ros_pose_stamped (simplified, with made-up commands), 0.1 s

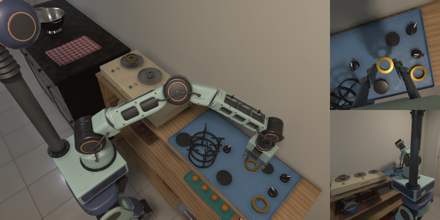R 530 -434 81, 10 0 -100, 0 -100 0, 55. Base. Camera -72 -527 980, 43 49 -76, 75 -66 1
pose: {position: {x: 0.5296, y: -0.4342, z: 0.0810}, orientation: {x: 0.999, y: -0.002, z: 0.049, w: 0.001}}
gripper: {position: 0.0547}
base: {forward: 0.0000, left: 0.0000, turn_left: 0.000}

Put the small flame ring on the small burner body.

pose: {position: {x: 0.5366, y: -0.3874, z: 0.1030}, orientation: {x: 0.999, y: -0.002, z: 0.045, w: 0.000}}
gripper: {position: 0.0455}
base: {forward: 0.0000, left: -0.0002, turn_left: 0.000}
